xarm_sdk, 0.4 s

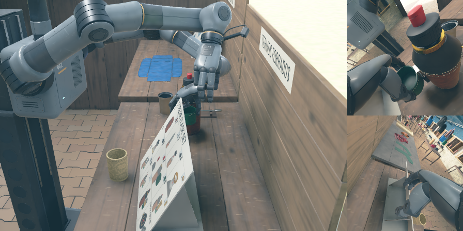R 639 -140 348, 4 2 -100, -22 -97 -3, 64, tips 16 7 123, 27 87 125, 6 87 125, -13 41 66. L 530 125 140, 0 1 -100, 100 1 0, 71, tips 18 -4 124, 28 -93 125, 6 -92 124, -14 -43 56. Base. Camera 696 -1082 750, -16 88 -46, 98 17 -1
right.set_servo_cartesian([638.8, -140.3, 347.7, -178.2, -2.0, -12.8])
right.set_gripper_position(567)
right.move_thumb(16.5, 6.5, 123.2)
right.move_index(27.2, 87.1, 124.5)
right.move_middle(5.6, 87.1, 124.6)
right.move_ring(-13.1, 40.5, 66.2)
left.set_servo_cartesian([530.4, 125.2, 140.4, 179.8, -0.3, 90.8])
left.set_gripper_position(632)
left.move_thumb(18.3, -4.5, 123.7)
left.move_index(27.8, -92.6, 124.7)
left.move_middle(5.6, -92.0, 124.3)
left.move_ring(-13.6, -43.1, 56.3)
base.move(0.0, 0.0, 0.0)

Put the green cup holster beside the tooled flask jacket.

right.set_servo_cartesian([638.7, -140.1, 347.8, -178.2, -2.0, -12.8])
right.set_gripper_position(564)
right.move_thumb(16.4, 6.9, 123.2)
right.move_index(27.0, 87.1, 124.5)
right.move_middle(5.6, 86.9, 124.5)
right.move_ring(-13.3, 40.0, 65.6)
left.set_servo_cartesian([530.5, 125.8, 129.7, 179.8, -0.4, 90.8])
left.set_gripper_position(498)
left.move_thumb(20.4, -39.5, 119.7)
left.move_index(26.8, -73.7, 124.7)
left.move_middle(5.6, -75.6, 122.4)
left.move_ring(-13.5, -43.2, 56.2)
